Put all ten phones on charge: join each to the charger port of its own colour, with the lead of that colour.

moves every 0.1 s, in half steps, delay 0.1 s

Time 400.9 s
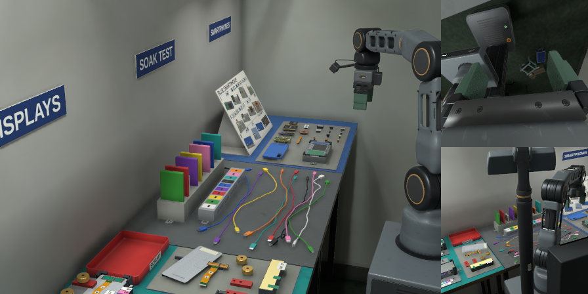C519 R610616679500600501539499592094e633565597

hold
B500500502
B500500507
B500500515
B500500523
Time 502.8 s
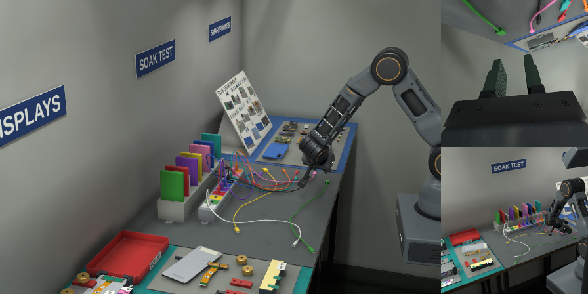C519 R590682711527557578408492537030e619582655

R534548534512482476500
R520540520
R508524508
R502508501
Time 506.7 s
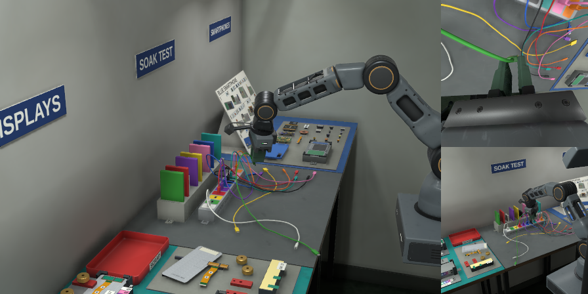C519 R524660674484596525491473596013e611586646

R405510438478534543500
R409528439478534543500
R417546444480532541500
R432568456484526533500
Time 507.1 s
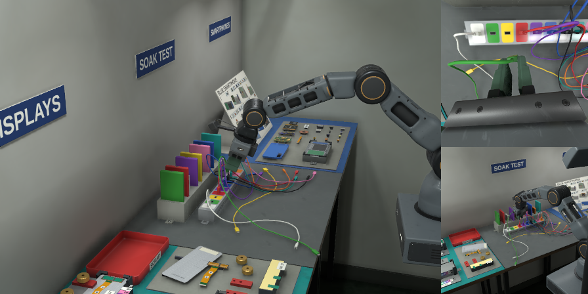C519 R504665661460590516521492597013e604593643

R452582469488518524500
R474574486493510512500
R491556496
R500530500
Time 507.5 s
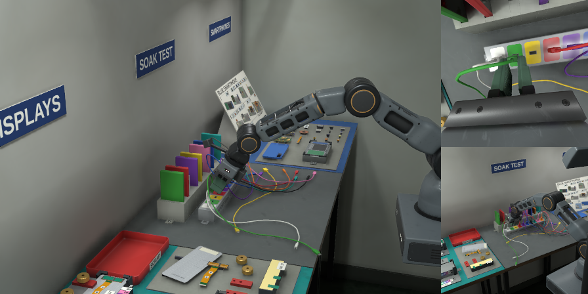C519 R497679656452586515530501595013e598601642

hold
hold
hold
hold
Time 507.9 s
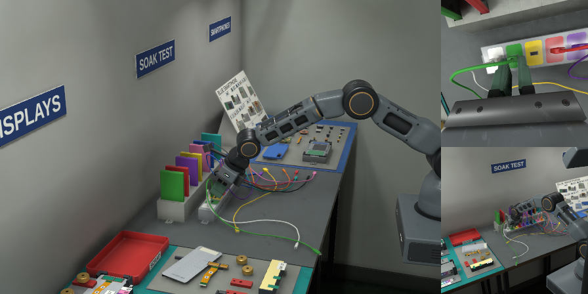C519 R497681656452586515530500595013e598601642

R500510500
R500516500
R500516500
R502512501
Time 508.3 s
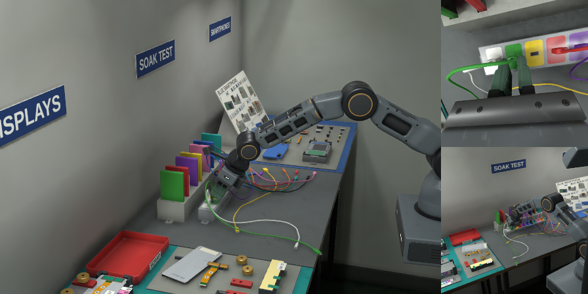C519 R497683656452587515530500595013e597602642

R501512502
R501518502499500496500
R502524499
R502528501
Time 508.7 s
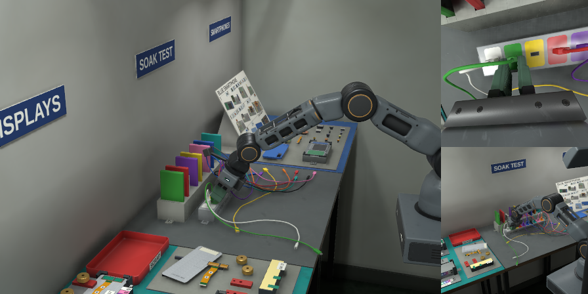C519 R498684656452586514530501596013e597603642

R502524501500500494500
hold
hold
R502510499499500498500
